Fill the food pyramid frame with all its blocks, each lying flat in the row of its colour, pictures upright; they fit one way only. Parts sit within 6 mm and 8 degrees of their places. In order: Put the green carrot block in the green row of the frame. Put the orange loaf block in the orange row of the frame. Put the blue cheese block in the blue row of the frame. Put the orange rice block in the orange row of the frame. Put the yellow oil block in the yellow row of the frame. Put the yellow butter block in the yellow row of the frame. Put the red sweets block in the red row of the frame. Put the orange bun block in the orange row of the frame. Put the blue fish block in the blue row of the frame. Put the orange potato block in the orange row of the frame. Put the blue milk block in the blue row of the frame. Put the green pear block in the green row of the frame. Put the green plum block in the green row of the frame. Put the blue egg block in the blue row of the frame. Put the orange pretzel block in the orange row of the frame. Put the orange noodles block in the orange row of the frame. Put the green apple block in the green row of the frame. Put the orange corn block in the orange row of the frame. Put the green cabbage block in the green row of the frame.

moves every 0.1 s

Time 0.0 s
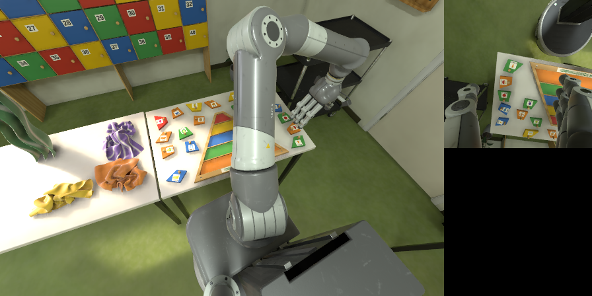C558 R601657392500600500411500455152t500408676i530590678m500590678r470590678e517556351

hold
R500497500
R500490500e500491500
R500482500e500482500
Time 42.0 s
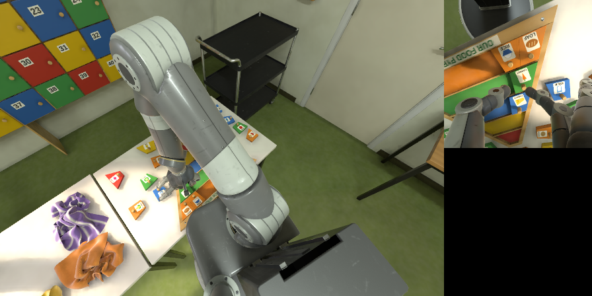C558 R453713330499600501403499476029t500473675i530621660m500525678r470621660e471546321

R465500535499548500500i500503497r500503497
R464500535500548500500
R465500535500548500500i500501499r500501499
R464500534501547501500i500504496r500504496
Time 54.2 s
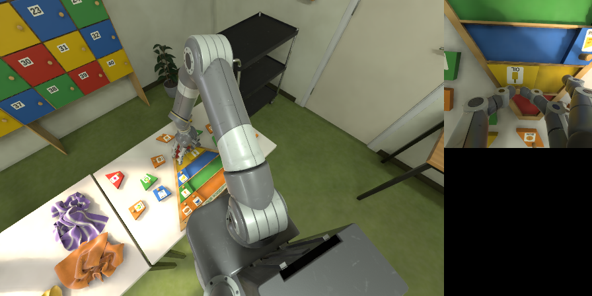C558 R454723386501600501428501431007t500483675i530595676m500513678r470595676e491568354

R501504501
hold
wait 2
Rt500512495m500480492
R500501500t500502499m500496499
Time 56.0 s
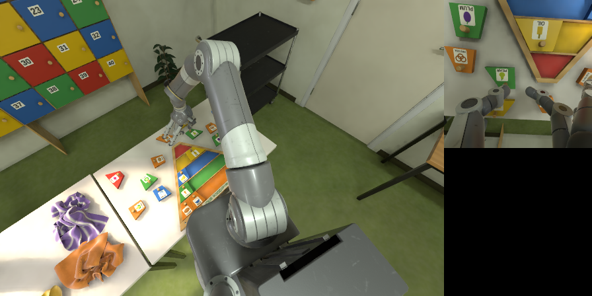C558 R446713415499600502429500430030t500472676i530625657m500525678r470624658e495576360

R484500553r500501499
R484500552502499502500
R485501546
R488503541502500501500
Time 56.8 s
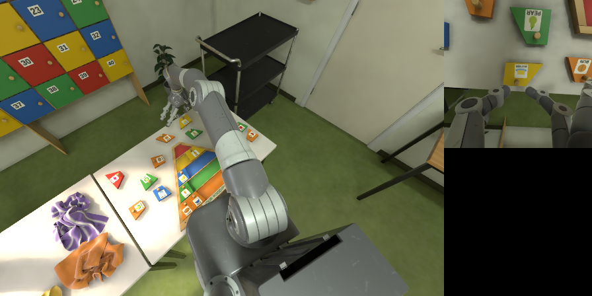C558 R436717448495600504430499429030t500472676i530625657m500525678r470625657e486611366

R499510502
hold
hold
R500499500
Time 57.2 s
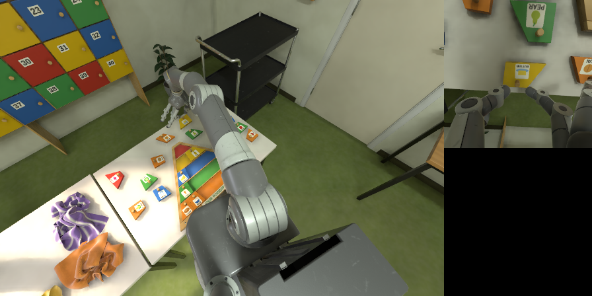C558 R436719448495600504430500429030t500472676i530625657m500525678r470625657e486613366

hold
R500502500t500504500m500495500
R500506500
R500511501t500504500m500495500
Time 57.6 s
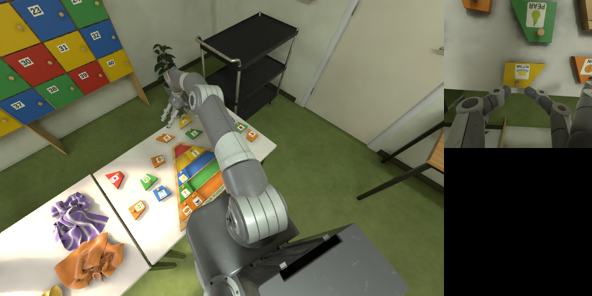C558 R436721448495600504430500429025t500475676i530625657m500522678r470625657e486614366

R500514501501499500500t500504500m500495500
R500514500t500504500m500495500
R500509500t500504500m500495500
R500505500t500504500m500495500
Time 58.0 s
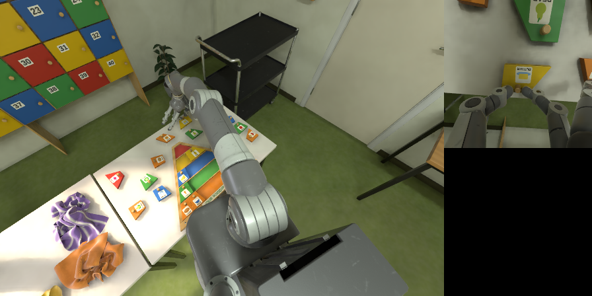C558 R436726449495600505430500428015t500479676i530625657m500517678r470625657e485619366

Rt500504500m500495500
Rt500504501m500494500
R500500500t500505498i500499501m500491496r500498502
Rt500512494i500496504m500479489r500494505
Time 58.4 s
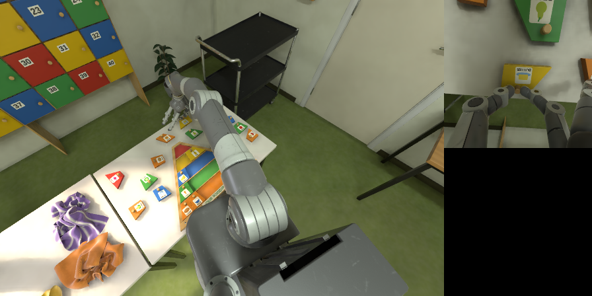C558 R436726449495600505430500428009t500481676i530624658m500513678r470624657e485619366

Rt500520490i500492507m500469482r500493506
Ri500491507m500469483r500492506
R500497500t500520491i500492506r500492506
R500491500i500492506r500492506
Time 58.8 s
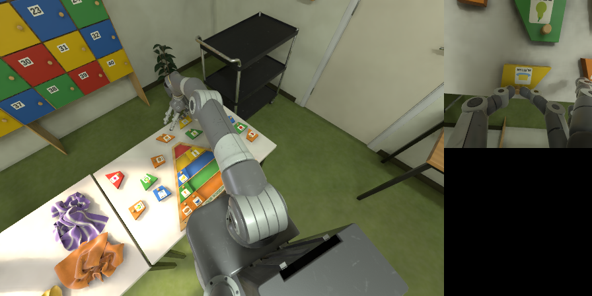C558 R436726449495600505430500428007t500482675i530614666m500512677r470614665e485619366

R500483498i500492505r500492505
R501475494i500492505r500492505
R501473487i500494504r500492505
R502478476499501500500i500493504r500492505
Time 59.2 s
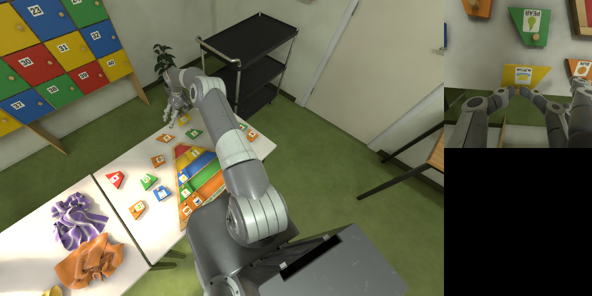C558 R436716444495600506430501429007t500482675i530606671m500512677r470605671e487606366

R503485467r500492504
R503491458i500497502r500493504
R504496451499501500500i500497501r500494503
R504499446
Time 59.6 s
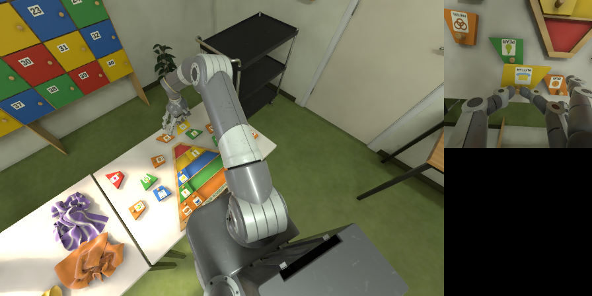C558 R438713428495600505429500429007t500482675i530601674m500512677r470597675e491585363

R504499443499501500500
R504499442i500497501
R505500443498501500500i500496502r500499500
R505501443
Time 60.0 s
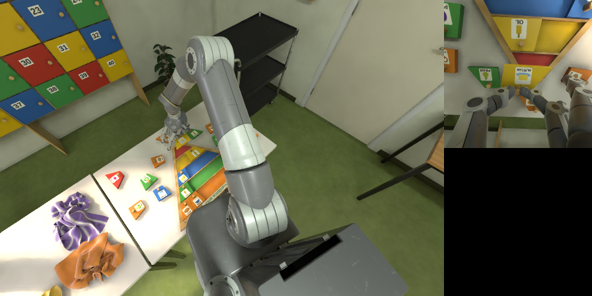C558 R440713400495600505428499431007t500482675i530596676m500512677r470595676e491569355

R504500443499501500500
R504500446
R504502451
R503508463
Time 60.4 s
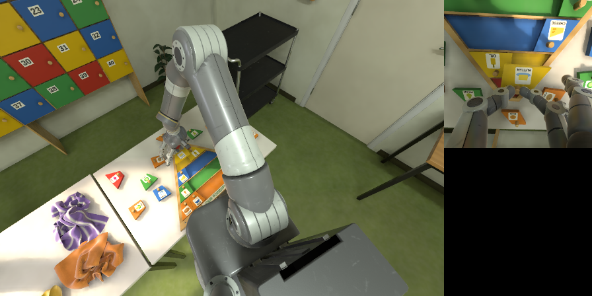C558 R441714377494600505427499431007t500482675i530595677m500512677r470594676e487559347

R501514479499501500500
R500516490
R501514497499500500500
R500509500
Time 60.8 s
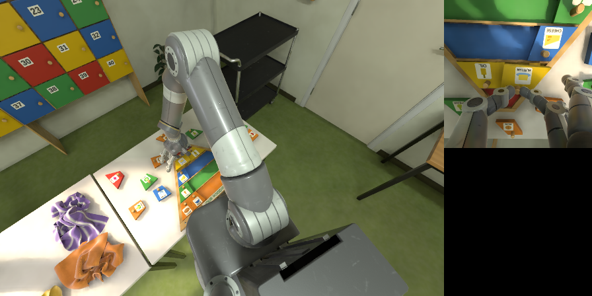C558 R442720373494600504427498432007t500482675i530595677m500512677r470594676e483562346

R500504500
hold
hold
hold
R500500500499498499500
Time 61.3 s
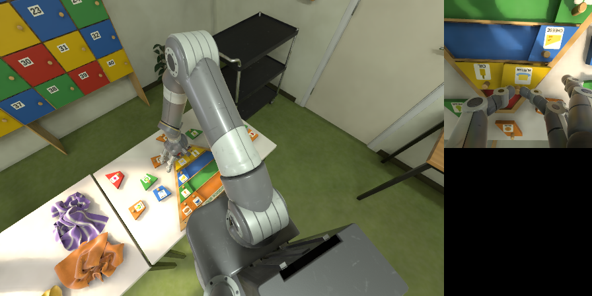C558 R442720373494600504427498432007t500482675i530595677m500512677r470594676e482563347

R500501500498496498500
R500503500
R500505500
R500506500
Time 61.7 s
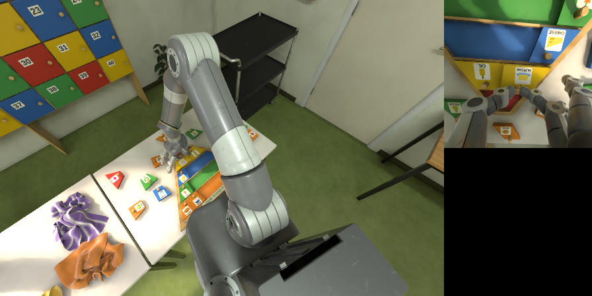C558 R442722373496600502430498429007t500482675i530595677m500512677r470594676e482564348

R500505500
R501505500
R501505500
R500503500
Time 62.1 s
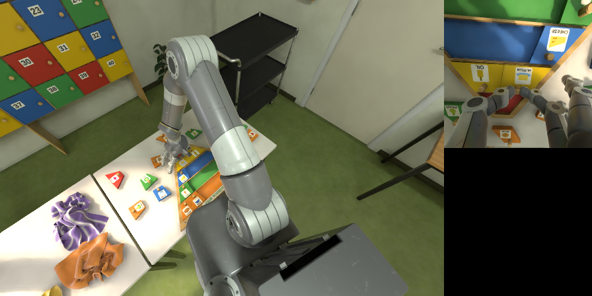C558 R442724373496600502429498429007t500482675i530595677m500512677r470594676e482566349

hold
hold
R500500499t500516493m500475488
R500501500t500506498m500490496
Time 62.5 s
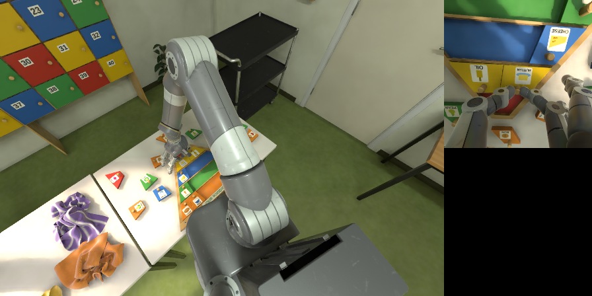C558 R442724373496600502429498429007t500482675i530595677m500512678r470594676e481566349

R500501500t500499500m500501500
R500500500t500498500m500502500
R500495500t500497500m500502500
R499488499t500496500m500503500
R496480498500503500500t500490500i500514493m500511499r500514493
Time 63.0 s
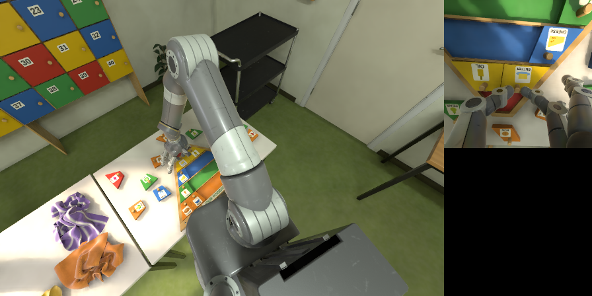C558 R442723373496600502429498429012t500480675i530595677m500515678r470594676e482565348

R489476497500507500500t500493501i500519490m500510500r500517491
R472479492500514500500i500517490r500517490
R455485487499523499500i500512491r500516489
R444492484499529499500i500509493r500514490
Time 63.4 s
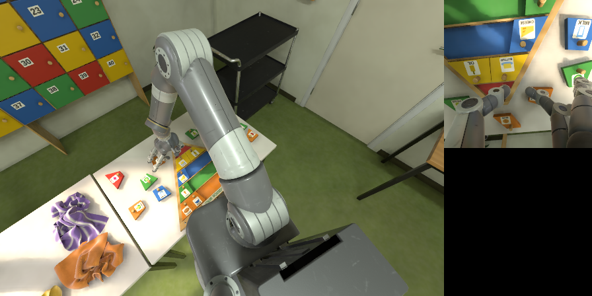C558 R430713370496600502416498446029t500473676i530614666m500525678r470614665e476560341

R440498483499531499500i500510491r500510492
R439500482499532499500
R439500482500532499500i500505496r500502498
R438500482500532500500
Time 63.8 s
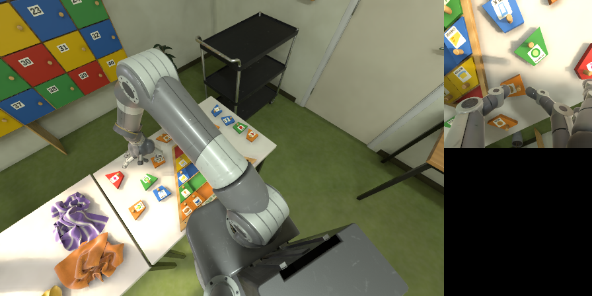C558 R403713362499600502400500493030t500472676i530624658m500525678r470624658e458566330

R438500482499532500500r500501499
R439500483499531500500
R440500483500531501500
R444501483500529501500
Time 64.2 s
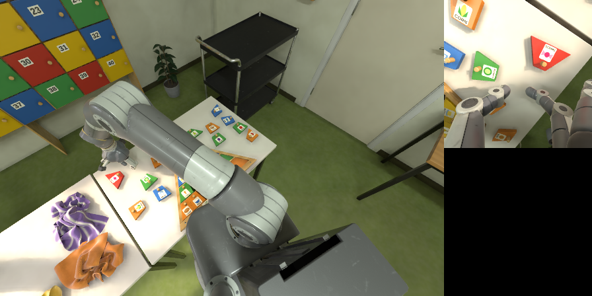C558 R376713354501600501409501541030t500472676i530625657m500525678r470624657e442579319

R451503486500525501500
R467509491500517501500
R483514496500509501500
R494514499
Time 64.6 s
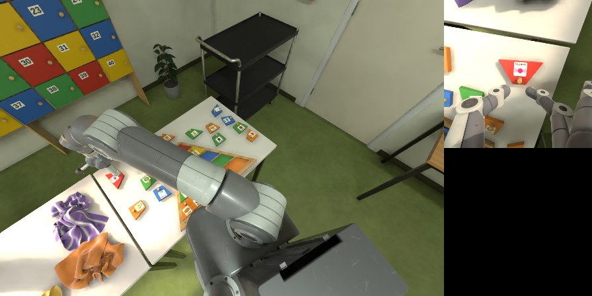C558 R361716350501600500424501565030t500472676i530625657m500525678r470624657e435593314

R499511500500501501500
R500506501
hold
hold
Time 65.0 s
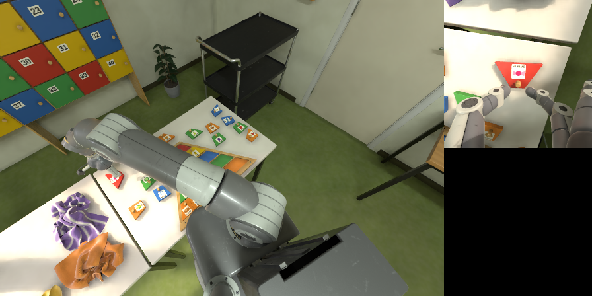C558 R360719350501600500425501566030t500472676i530625657m500525678r470624657e434595314

hold
R500505500t500506500m500495500
R500510500
R500514500m500495500
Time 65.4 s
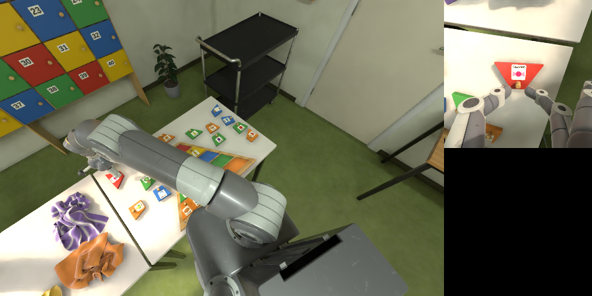C558 R360722350501600500424501566023t500476676i530625657m500522678r470624657e434597315

R499514500t500506500m500495500
R500511500t500505500m500495500
R500506500t500505500m500495500
Rt500506500m500495500
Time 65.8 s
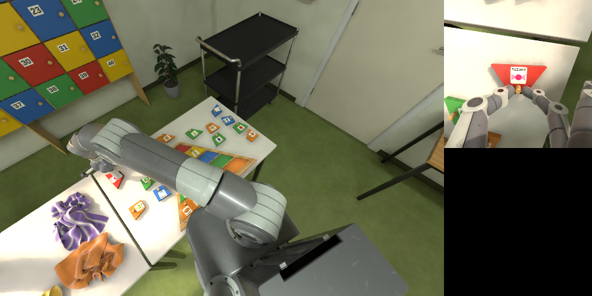C558 R360726350501600500425501566012t500481676i530625657m500517678r470624657e433601315

Rt500505500m500495500
Rt500504498m500494497r500499501
Rt500511494i500497503m500481491r500494505
Rt500519490i500493506m500470484r500493506
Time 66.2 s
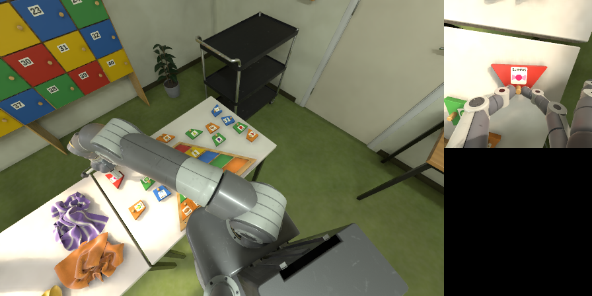C558 R360726350500600500424500566008t500484676i530624658m500515678r470623658e433601315

Rt500521490i500491508m500469484r500492506
R500499500i500492506m500469484r500492506
R500493500i500492506r500492506
R501485501i500493505r500492505
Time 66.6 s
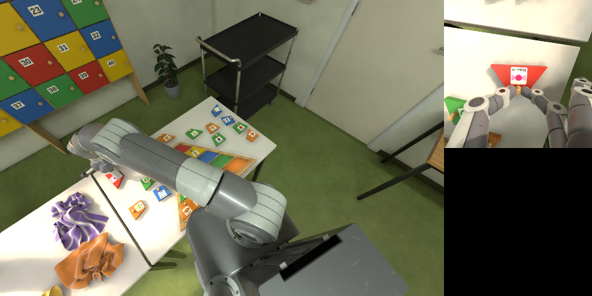C558 R360726350500600500424500566007t500485675i530611668m500514677r470613666e433600315

R505477503500497501500r500492505
R511472507500493501500r500492505
R526475515500486500500i500501499r500492505
R541482523500478499500r500492505
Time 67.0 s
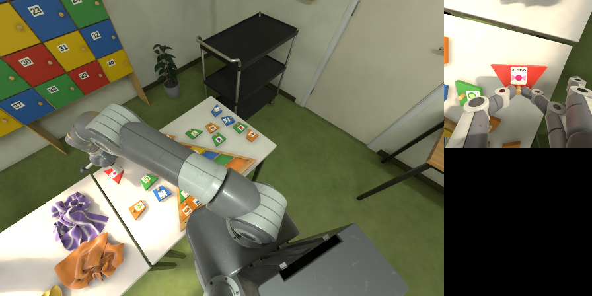C558 R366715353499600501417499556007t500485675i530606672m500514677r470604672e438587317

R551490529500472500500r500493504
R555496531499469500500
R557499532499469499500
R557500533500469499500
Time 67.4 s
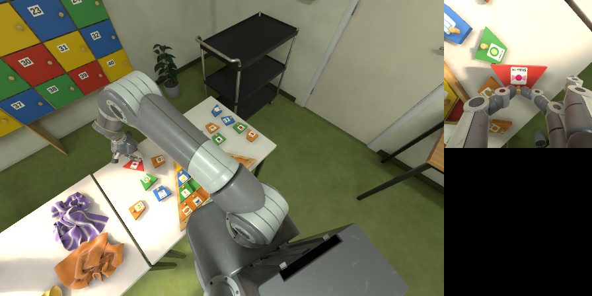C558 R389713366499600500401499514007t500485675i530603674m500514677r470597676e451575330

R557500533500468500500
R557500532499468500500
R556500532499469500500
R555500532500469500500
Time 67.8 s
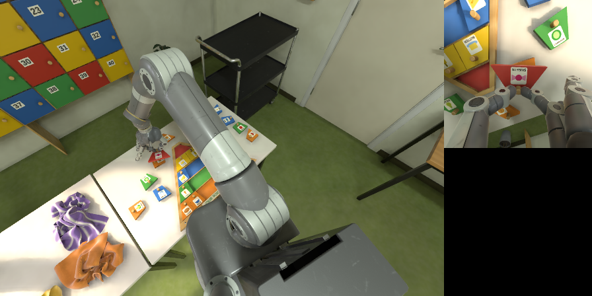C558 R414713381498600499406498465007t500485675i530603674m500514677r470597676e469570343

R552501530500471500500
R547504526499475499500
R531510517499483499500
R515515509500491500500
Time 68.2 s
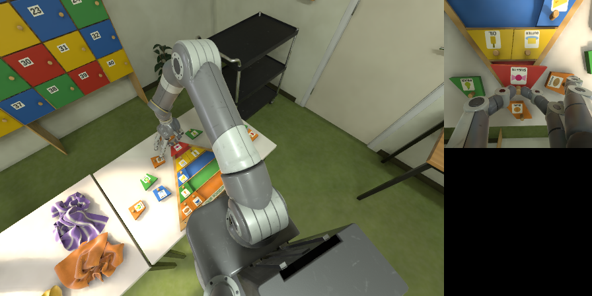C558 R433715391499600498425498433007t500485675i530603674m500514677r470597676e484570352

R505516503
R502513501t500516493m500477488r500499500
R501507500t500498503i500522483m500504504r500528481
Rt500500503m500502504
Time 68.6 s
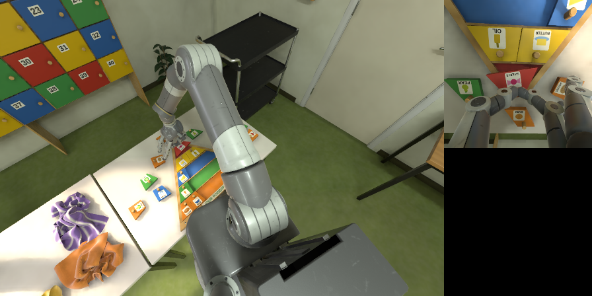C558 R435720393499600499427498431000t500489674i530606672m500507675r470602673e484574355

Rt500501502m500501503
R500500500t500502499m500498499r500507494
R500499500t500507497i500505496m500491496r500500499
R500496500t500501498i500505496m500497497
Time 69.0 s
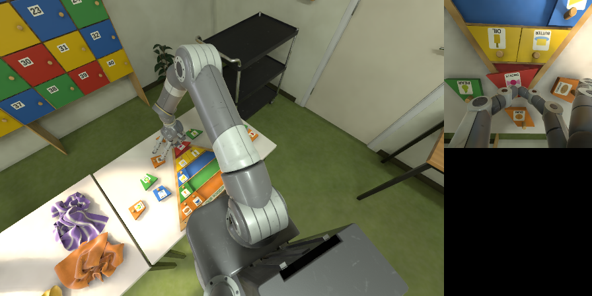C558 R435720393499600499427498432000t500489676i530620661m500509677r470623658e484574355

R500492500t500491500i500505496m500509500r500501499
R499488501500498500500t500485500m500516501
R499485503500496500500t500485500m500516501r500502499
R498487506500492500500t500489500
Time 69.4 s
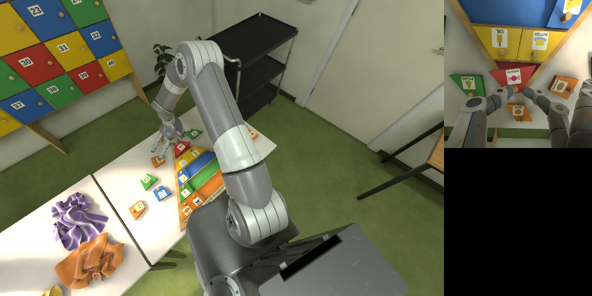C558 R435715393499600499429498429020t500478676i530623658m500521678r470625657e485571354

R496492509501488500500i500502498
R496498507501490500500
R498504504500494499500
R499505502
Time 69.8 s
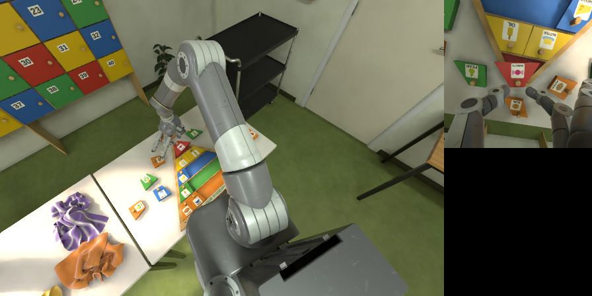C558 R434714396499600500440499420030t500472676i530623659m500526678r470625657e486572355

R500504500
R500502500
Ri500503497
R500500500
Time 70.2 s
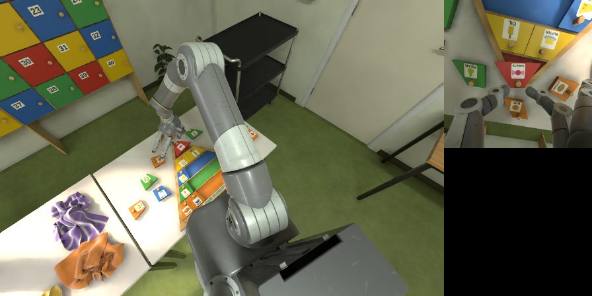C558 R433715396500600499440499420031t500472676i530623659m500526678r470625657e485573355

hold
R501501499501500501500t500504500i500502498m500497500
R501505498505500501500m500496500
R501509497508500501500t500504500m500496500
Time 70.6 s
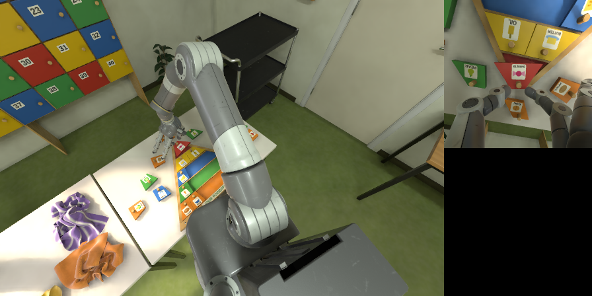C558 R434717396499600504440503420025t500475676i530622660m500523678r470625657e484572354

R500512496508500502500t500504500m500496500
R500513497507500501500t500504500m500496500
R501510499t500504500m500496500
R500506499t500504500m500496500
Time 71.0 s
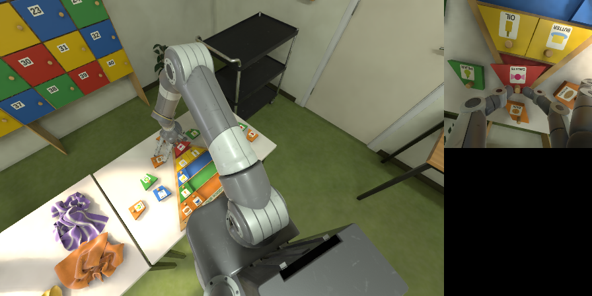C558 R434722395498599512440508420016t500479676i530622660m500519678r470625657e479571351

R500503500t500504500m500496500
Rt500504500m500496500
Rt500499500m500496500
Rm500496500
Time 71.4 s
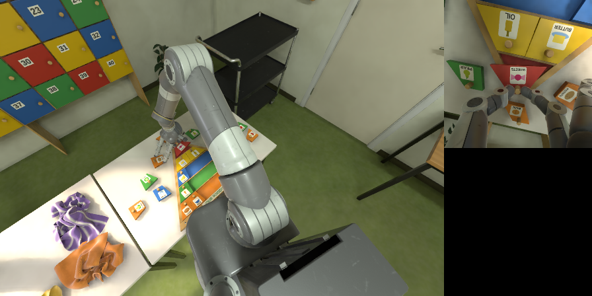C558 R434722395498599512440508420011t500480676i530622660m500515678r470625657e478572351

Rt500504499m500494498
Rt500514495i500499500m500484492r500496503
R501499500t500522491i500496503m500473486r500492506
R500495500t500522490i500493506m500471484r500492506
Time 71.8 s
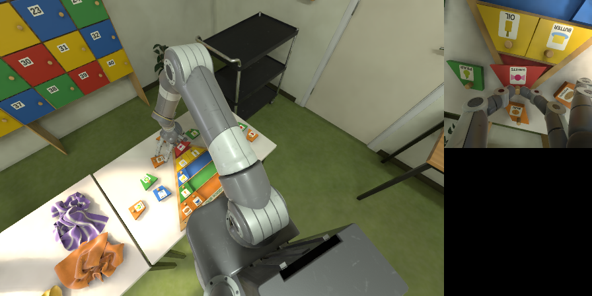C558 R434722395498599512440508420007t500483675i530615665m500513677r470619662e479572351

R500490500i500494504m500470484r500492506
R501484500499502500500i500496503r500492506
R501481499497504500500i500496503r500492505
R502485496493508500500i500494504r500492505
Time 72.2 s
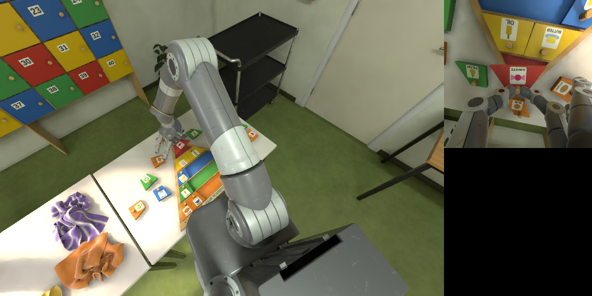C558 R434715394498600509437506423007t500483675i530610669m500513677r470609668e481568350

R503493495490512500500i500497502r500492505
R502504497492510500500r500492505
R501513498495506500500i500499500r500492505
R500516498r500492504
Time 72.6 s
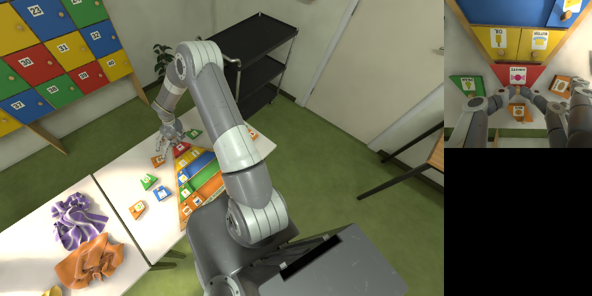C558 R435718393499600499427498431007t500483675i530606671m500513677r470600674e485571354

R500513499i500498501
R501507500i500495503
R500501501500500500500i500494503r500498501
hold
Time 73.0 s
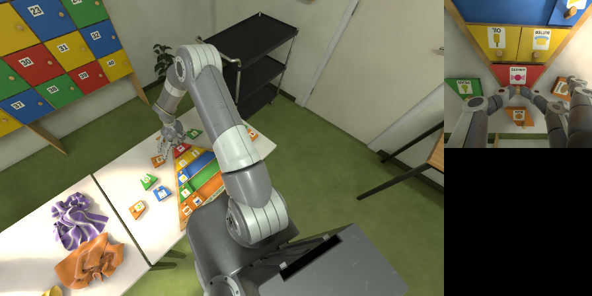C558 R435720393499600499427498432007t500483675i530601674m500513677r470596676e484574355

hold
Ri500497501r500499500
R500501499500500499500
R500502499501501498500i500496501
R500503500
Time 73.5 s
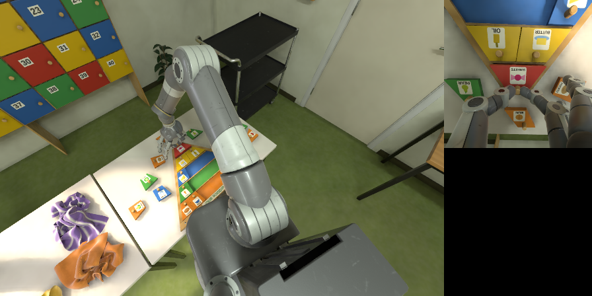C558 R435721392500600499427500432007t500483675i530596676m500513677r470594676e483574354

R500504500
R501505500
R500505500
R500505500
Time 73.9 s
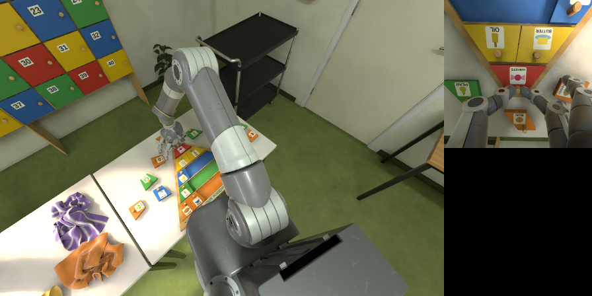C558 R435723393501600499427500432007t500483675i530595676m500513677r470594676e482576355

R500505500
R500503500
R500501500
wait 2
Rt500513495m500481492
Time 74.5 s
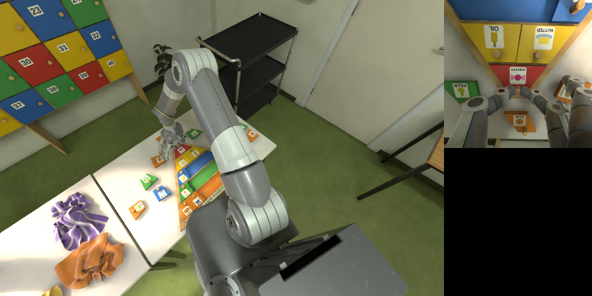C558 R435724393500600500427500432007t500483675i530595676m500513677r470594676e481577355

R500501500t500502499m500496499
Rt500499500m500501500
R500500500t500498500m500502500
R500495500t500497500m500503500
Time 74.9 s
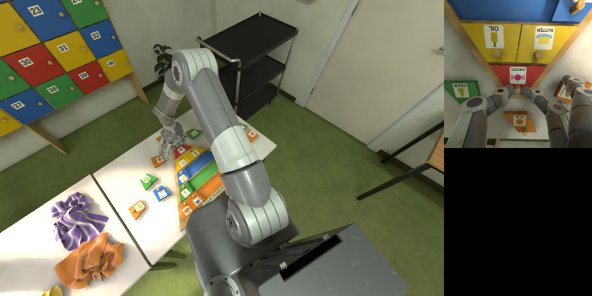C558 R435724393501600499427500432012t500481676i530595676m500515678r470594676e481577355

R500488500t500494500i500505498m500507500r500506497
R497480502t500490500i500515492m500510500r500518491
R492476506t500493500i500517491r500520489
R481479514i500519488r500519488
